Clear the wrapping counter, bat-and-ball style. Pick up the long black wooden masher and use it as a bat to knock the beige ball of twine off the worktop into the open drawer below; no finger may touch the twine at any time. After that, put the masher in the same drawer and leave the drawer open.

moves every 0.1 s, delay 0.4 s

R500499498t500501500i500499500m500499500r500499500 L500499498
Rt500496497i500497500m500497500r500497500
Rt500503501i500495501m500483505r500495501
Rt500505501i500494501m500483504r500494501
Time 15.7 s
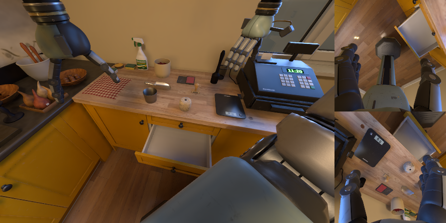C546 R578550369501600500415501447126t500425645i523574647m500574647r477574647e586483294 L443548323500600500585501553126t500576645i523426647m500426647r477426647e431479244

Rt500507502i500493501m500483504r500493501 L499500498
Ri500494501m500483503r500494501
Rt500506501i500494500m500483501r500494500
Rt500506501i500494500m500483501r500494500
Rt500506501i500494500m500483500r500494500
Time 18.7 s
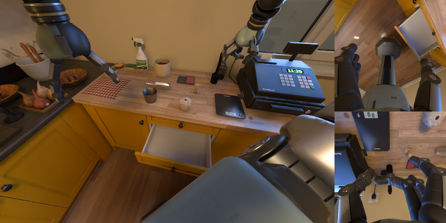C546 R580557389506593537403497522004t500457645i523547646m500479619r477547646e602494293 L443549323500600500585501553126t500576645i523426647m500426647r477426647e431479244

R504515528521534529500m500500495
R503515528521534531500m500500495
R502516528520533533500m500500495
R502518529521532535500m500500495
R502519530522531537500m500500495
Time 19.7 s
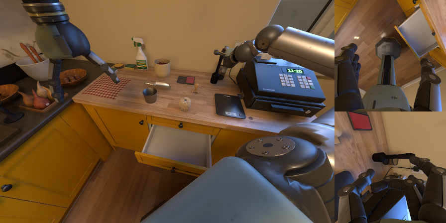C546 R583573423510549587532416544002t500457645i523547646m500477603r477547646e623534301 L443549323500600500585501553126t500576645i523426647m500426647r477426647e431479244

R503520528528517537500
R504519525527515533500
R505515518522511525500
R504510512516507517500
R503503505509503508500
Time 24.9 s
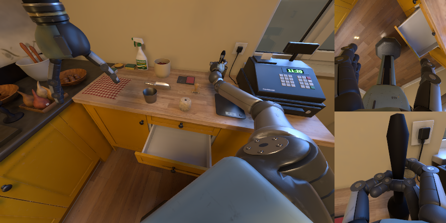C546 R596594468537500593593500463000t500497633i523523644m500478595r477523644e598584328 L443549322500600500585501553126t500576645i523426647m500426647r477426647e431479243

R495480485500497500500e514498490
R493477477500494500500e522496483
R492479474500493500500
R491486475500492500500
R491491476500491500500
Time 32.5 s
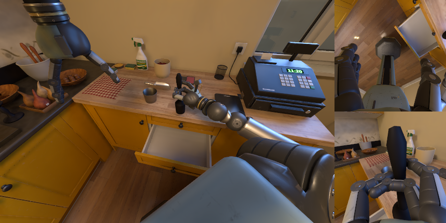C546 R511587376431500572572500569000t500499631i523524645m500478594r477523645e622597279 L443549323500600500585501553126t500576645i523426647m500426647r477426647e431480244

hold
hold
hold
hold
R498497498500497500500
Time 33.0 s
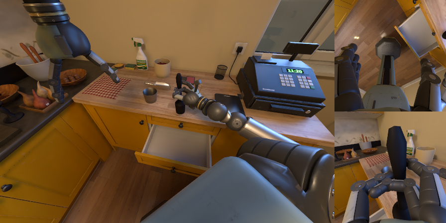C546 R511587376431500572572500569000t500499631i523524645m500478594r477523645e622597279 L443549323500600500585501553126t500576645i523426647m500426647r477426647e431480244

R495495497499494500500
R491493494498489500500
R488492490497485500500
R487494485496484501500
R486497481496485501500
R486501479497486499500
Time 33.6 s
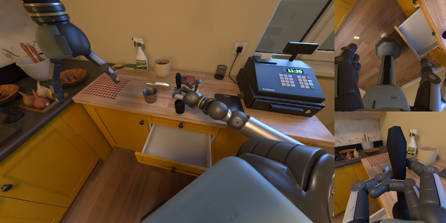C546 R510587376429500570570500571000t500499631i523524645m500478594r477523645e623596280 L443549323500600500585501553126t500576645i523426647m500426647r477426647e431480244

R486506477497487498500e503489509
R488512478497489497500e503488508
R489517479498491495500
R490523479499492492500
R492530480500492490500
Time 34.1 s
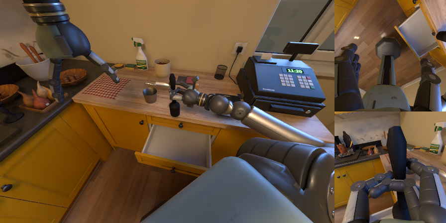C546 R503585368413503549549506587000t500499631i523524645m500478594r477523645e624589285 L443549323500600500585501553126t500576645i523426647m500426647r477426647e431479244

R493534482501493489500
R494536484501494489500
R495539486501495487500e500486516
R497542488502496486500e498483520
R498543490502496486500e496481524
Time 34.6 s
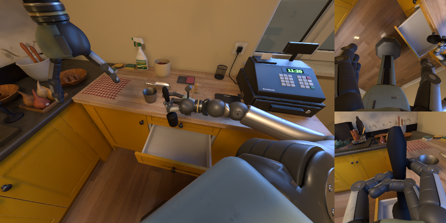C546 R496597356406516530531505595000t500499631i523524645m500478594r477523645e626584289 L443548323500600500585501553126t500576645i523426647m500426647r477426647e431479244

R498543492502496486500
R498537495502496487500
R499532496502497489500
R501529498502497490500e490493520
R502533499503497488500e492521505
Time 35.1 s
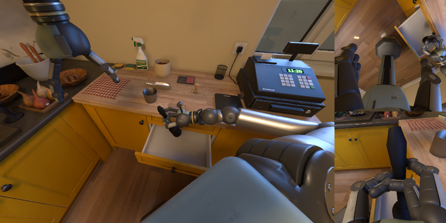C546 R494617350409534523523498597000t500499631i523524645m500478594r477523645e625577297 L443548323499600500585501553126t500576645i523426647m500426647r477426647e431479244

R501537498503497487500
R500540497503496486500
R500543499503496484500
R500544501503496483500
R501543501503495484500
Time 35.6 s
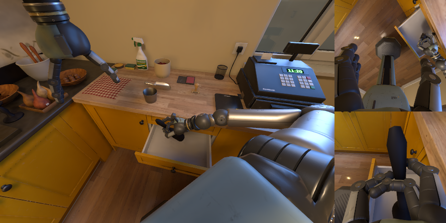C546 R494640348418555519515489598000t500499631i523524645m500478594r477523645e620574308 L443549323500600500585501553126t500576645i523426647m500426647r477426647e431479244

R501542502503495484500
R502539503503496484500
R502537504503496485500
R501537504503496485500
R501528502503497488500
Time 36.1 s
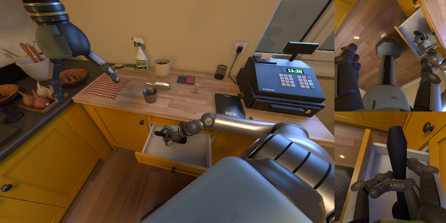C546 R495665349435574516502481598000t500499631i523524645m500478594r477523645e610595309 L443549323499600500585501553126t500576645i523426647m500426647r477426647e431479244

R500512500
hold
hold
R500498499501500499500
hold
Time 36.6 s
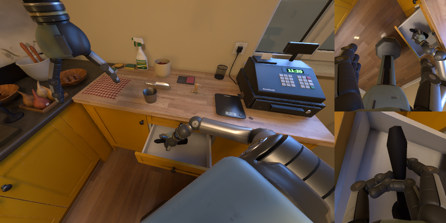C546 R496685351454588515490478597000t500499631i523524645m500478594r477523645e598607312 L443549323499600500585501553126t500576645i523426647m500426647r477426647e431479244

hold
R500514501501498493500
R501529502503496487500
R500531502503496486500
R500525501503497488500
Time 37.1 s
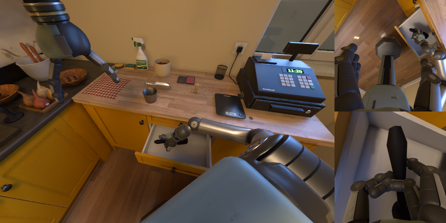C546 R496686351456588516489477597000t500499631i523524645m500478594r477523645e597608312 L443548323499600500585501553126t500576645i523426647m500426647r477426647e431479244

R501517500502498492500
R501511499501498495500
R501506499
hold
hold
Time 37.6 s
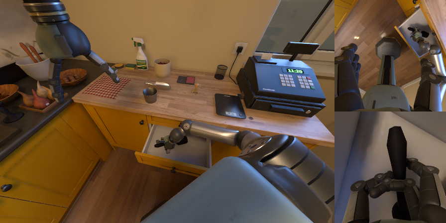C546 R496698352471594517480477595000t500499631i523524645m500478594r477523644e588614314 L443549323500600500585501553126t500576645i523426647m500426647r477426647e432479244

R500499500500500501500
Rt500502496i500509500m500500505r500508500
Rt500481507i500513501m500500506r500513502
Rt500478509i500515501r500515502
Rt500478508i500515501m500500504r500515501
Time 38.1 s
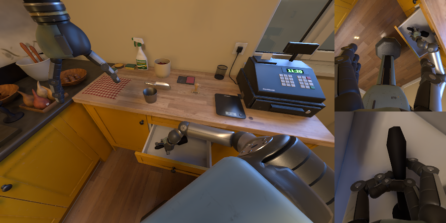C546 R497702352476595518477477594000t500499631i523524645m500478594r477523644e585616314 L443549323499600500585501553126t500576645i523426647m500426647r477426647e432479244

Rt500482506i500510500m500501500
R499499498t500488505i500503500m500500499r500504500
Rt500493504i500498499m500500498
Rt500496503i500497500m500500499r500499500
Rt500493504
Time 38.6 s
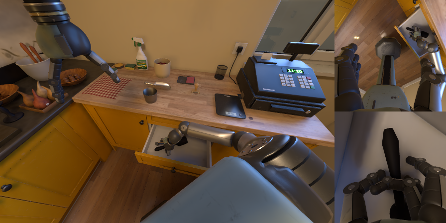C546 R497702352475595518477477594000t500478639i523542647m500478599r477540646e585615314 L443549323500600500585501553126t500576645i523426647m500426647r477426647e432479244

Rt500492505
Rt500491504
R500502498t500489504
Rt500487503
Rt500486501
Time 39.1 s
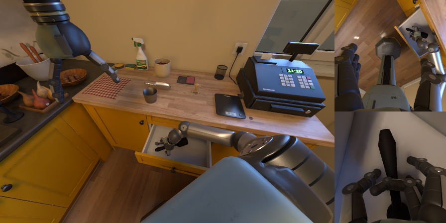C546 R497701353475595518477477594000t500471644i523542646m500478598r477542646e585615314 L443549323500600500585501553126t500576645i523426647m500426647r477426647e431479244

Rt500495499i500491500m500503510r500490501
R501502495t500494499i500493500m500551548r500492501
R502499493t500490499i500498500m500553546r500498500
R504488493t500484499i500505500r500505500
R507481493t500487500i500509500m500542513r500509500
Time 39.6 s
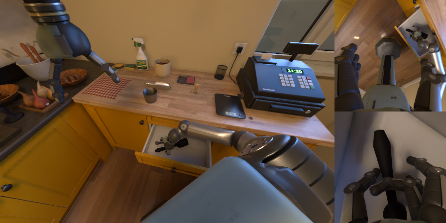C546 R497700353475595518477477594000t500469646i523541646m500478598r477542646e585615315 L443549323500600500585501553126t500576645i523426647m500426647r477426647e431480244

R506469494499501501500t500489500i500511500m500541506r500507499
R503459492499502503500t500490501i500511500m500532500r500510500
R501451490499502505500t500489500i500511500m500517499r500511500e514481508
R500449489498502507500t500489500i500511500r500509500
R499447490498502508500r500506500
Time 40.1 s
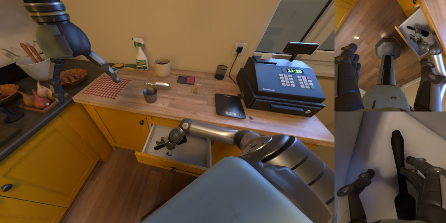C546 R498696351475595518477476594053t500457644i523540647m500528645r477543647e588613315 L443548323500600500585501553126t500576645i523426647m500426647r477426647e432480244

R498448490498502507500
R498450490498502507500
R498452491498502507500e513470511
R499461492499502506500e513470510
R499473495499501504500e508481506
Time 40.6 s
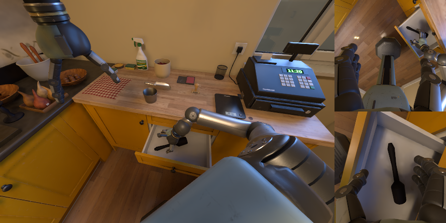C546 R499670346465592517483476596096t500443645i523556647m500557646r477556647e596603318 L443549323499600500585501553126t500576645i523426647m500426647r477426647e431479244

R499485496
hold
hold
hold
hold
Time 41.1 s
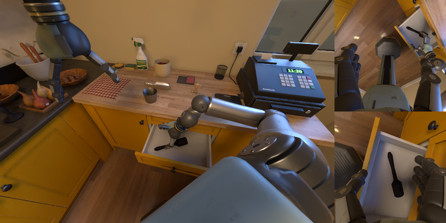C546 R498648342456588516489477597098t500441645i523558647m500557646r477557647e602590322 L443549323500600500585501553126t500576645i523426647m500426647r477426647e431479244

hold
hold
hold
hold
hold
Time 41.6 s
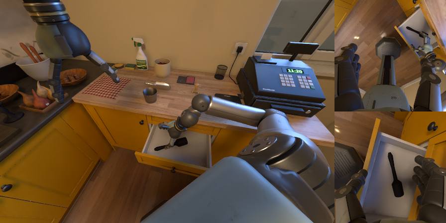C546 R498646342455588516489477597098t500441645i523558647m500557646r477557647e602590322 L443549323500600500585501553126t500576645i523426647m500426647r477426647e431479244

hold
hold
hold
hold
hold
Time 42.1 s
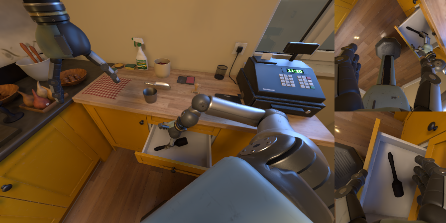C546 R498647342455588516489477597098t500441645i523558647m500557646r477557647e602590322 L443549323500600500585501553126t500576645i523426647m500426647r477426647e431479244

done
